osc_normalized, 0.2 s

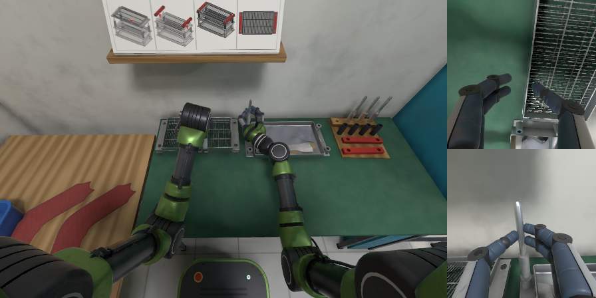R 709 -112 931, 100 6 -1, 6 -100 0, 6, tips 0 -12 144, 12 10 146, -12 11 146. L 574 78 881, 0 0 -100, 100 0 0, 33, tips 0 26 146, 12 -24 146, -12 -25 147. Base. Head 0 55. Camera 106 -1 1518, 57 0 -82, 0 -100 0

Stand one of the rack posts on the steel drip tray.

[0.000, -0.001, -0.017, 0.000, 0.000, 0.000, 1.00, 0.000, 0.000, 0.000, 0.000, 0.000, 0.000, 0.000, 0.000, 0.000, 0.000, 0.000, 0.000, 0.000, 0.000, 0.000, 0.47, 0.000, 0.000, 0.000, 0.000, 0.000, 0.000, 0.000, 0.000, 0.000, 0.000, 0.000, 0.000, 0.000, 0.000]
